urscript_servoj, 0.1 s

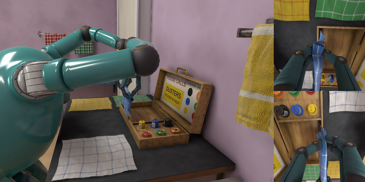R joints 117 61 -68 110 104 -96 -91, 454 -111 163, -1 0 -100, -98 20 1, 0, tips 0 4 144, 12 23 145, -12 19 145. L joints 142 54 -104 100 -62 75 55, 485 71 157, 0 0 -100, 97 -22 0, 0, tips 0 8 147, 12 -6 148, -12 -4 148. Torso joints 389. Base. Camera 80 -899 413, 44 86 -25, 89 -45 2
servoj([2.0413, 1.0649, -1.1873, 1.9236, 1.8176, -1.6791, -1.5937]) # right
rq_move(255) # right
set_thumb([0.000, 0.004, 0.144]) # right
set_index([0.012, 0.023, 0.145]) # right
set_middle([-0.012, 0.019, 0.145]) # right
servoj([2.4852, 0.9365, -1.8099, 1.7508, -1.0791, 1.3128, 0.9540]) # left
rq_move(255) # left
set_thumb([0.000, 0.008, 0.147]) # left
set_index([0.012, -0.006, 0.148]) # left
set_middle([-0.012, -0.004, 0.148]) # left
set_torso([0.389])
set_base([0.000, 0.000, 0.0000])

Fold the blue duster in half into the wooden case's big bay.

servoj([2.0169, 1.0566, -1.1972, 1.8825, 1.7834, -1.6692, -1.6377]) # right
set_thumb([0.000, 0.005, 0.143]) # right
set_index([0.012, 0.023, 0.146]) # right
set_middle([-0.012, 0.018, 0.145]) # right
servoj([2.4538, 0.9088, -1.8146, 1.7016, -1.0972, 1.3014, 0.9300]) # left
set_thumb([0.000, -0.001, 0.143]) # left
set_index([0.012, 0.000, 0.145]) # left
set_middle([-0.012, 0.005, 0.145]) # left
set_base([0.000, 0.000, 0.0006])
